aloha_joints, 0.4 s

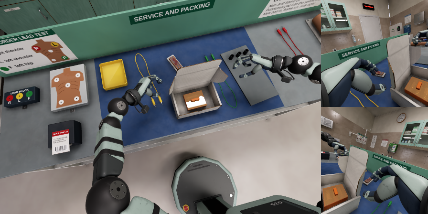R joints 116 42 35 83 -24 -27 -35, 606 -136 188, -4 70 -72, 82 43 38, 36, tips 13 15 104, 19 64 106, 5 64 105, -8 34 56. L joints 119 41 17 74 -37 -29 -20, 619 215 178, -2 -70 -72, -91 32 -28, 37, tips 13 -15 105, 20 -64 106, 6 -63 105, -8 -34 56. Torso joints 742. Base. Camera 350 261 779, 29 -5 -95, -24 -97 -2
[2.079, 0.710, 0.301, 1.299, -0.648, -0.506, -0.342, 0.45, 0.013, -0.015, 0.105, 0.020, -0.064, 0.106, 0.006, -0.063, 0.105, -0.008, -0.034, 0.056, 2.016, 0.737, 0.605, 1.441, -0.415, -0.476, -0.619, 0.45, 0.013, 0.015, 0.104, 0.019, 0.064, 0.106, 0.005, 0.064, 0.105, -0.008, 0.034, 0.056, 0.742, 0.000, 0.000, 0.000]

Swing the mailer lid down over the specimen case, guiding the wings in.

[1.926, 0.706, 0.461, 1.241, -0.599, -0.470, -0.069, 0.45, 0.013, -0.015, 0.105, 0.020, -0.064, 0.106, 0.006, -0.063, 0.105, -0.008, -0.034, 0.056, 1.708, 0.735, 0.849, 1.283, -0.463, -0.460, -0.165, 0.45, 0.013, 0.015, 0.105, 0.019, 0.063, 0.106, 0.005, 0.064, 0.105, -0.008, 0.034, 0.056, 0.743, 0.000, 0.000, 0.000]
